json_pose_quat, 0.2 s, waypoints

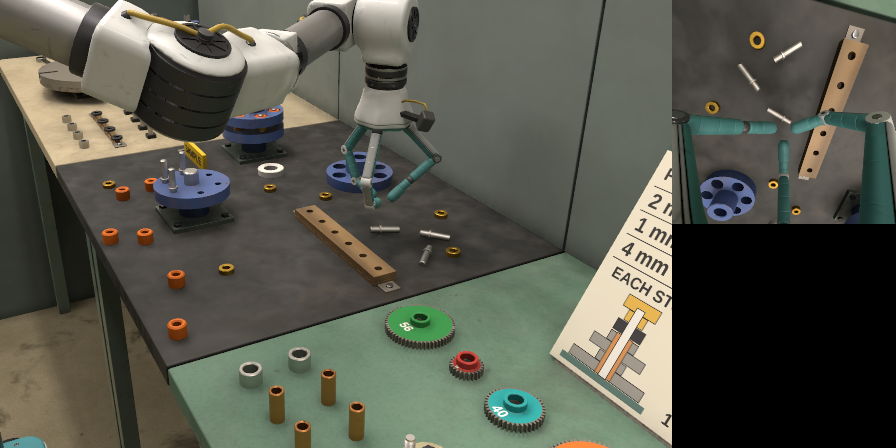R 662 -237 35, -1 0 -100, -95 31 1, 21, tips 0 -17 167, 15 9 167, -15 8 167. Base. Camera 101 -1110 524, 44 79 -44, 88 -48 1
{"arm": {"position": [0.662, -0.237, 0.035], "rotation": [0.002, 0.588, -0.809, -0.003], "gripper": 0.021, "thumb": [0.000, -0.017, 0.167], "index": [0.015, 0.009, 0.167], "middle": [-0.015, 0.008, 0.167]}, "base": [0.000, 0.000, 0.000]}

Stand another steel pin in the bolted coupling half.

{"arm": {"position": [0.669, -0.239, 0.025], "rotation": [0.001, 0.588, -0.809, -0.002], "middle": [-0.015, 0.007, 0.167]}}
